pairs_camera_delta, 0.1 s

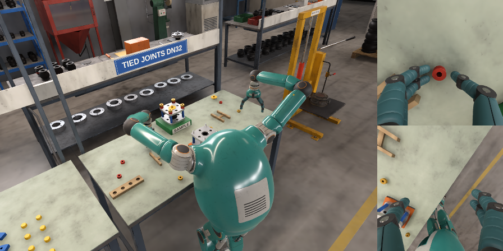R 423 -114 1688, 5 82 57, 96 12 -26, 121, tips 0 -70 145, 12 68 146, -12 68 147. L -264 126 1756, 6 82 58, 6 -58 81, 40, tips 0 29 145, 12 -27 146, -12 -27 146. Base. Camera 1111, -5 -82 -57

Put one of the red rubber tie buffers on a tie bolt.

R: position x=+0 y=+0 z=+0 grip=-1 thumb thumb_x=+0 thumb_y=+0 thumb_z=+0 index index_x=+0 index_y=-1 index_z=+0 middle middle_x=+0 middle_y=+0 middle_z=+0 | L: position x=+0 y=+3 z=+2 rotation rx=+0.0 ry=-0.1 rz=+0.1 grip=-1 thumb thumb_x=+0 thumb_y=-1 thumb_z=+0 index index_x=+0 index_y=+0 index_z=+0 middle middle_x=+0 middle_y=+0 middle_z=+0 | base forward=+0 left=+0 turn_left=+0.0
